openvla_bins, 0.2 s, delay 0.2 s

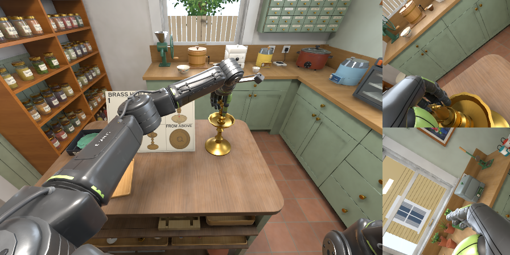R 495 8 123, 74 -49 47, 67 54 -50, 96, tips 15 -12 123, 21 106 124, 4 106 125, -13 107 122, -28 104 102. L 138 -76 674, 2 80 60, -1 60 -80, 40, tips 15 -20 124, 21 -76 125, 4 -74 125, -12 -71 121, -28 -73 110. Base. Head 27 38. Camera 1437, 0 -79 -61

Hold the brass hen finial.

128 128 128 128 128 128 255 128 128 128 128 128 128 128 128 128 128 128 128 128 128 128 120 113 122 131 126 130 134 128 128 128 128 128 128 128 128 128 128 128 128 128 128 128 128 128 128 128 128
